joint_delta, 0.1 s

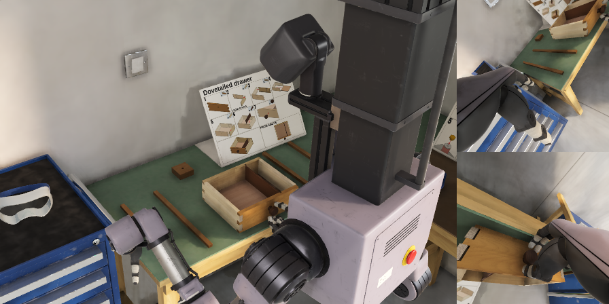R joints -14 8 108 11 -40 -161, 498 -335 47, 99 -14 0, 5 31 -95, 37, tips 14 21 124, 23 73 126, 5 72 125, -12 41 60, -27 39 54. L joints 21 -1 111 20 -100 -26, 531 205 159, 0 0 -100, -82 57 0, 96, tips 15 12 123, 26 -106 124, 5 -106 126, -16 -107 122, -39 -99 105. Torso joints 455. Base. Camera -457 848 1281, 59 -59 -55, -71 -71 1

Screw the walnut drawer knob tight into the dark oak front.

R522404435185499447500t501500500i500500500m500501500r500499504l500499504 Lt500500500i500500500m500500500r500500500l499497498 B500500500
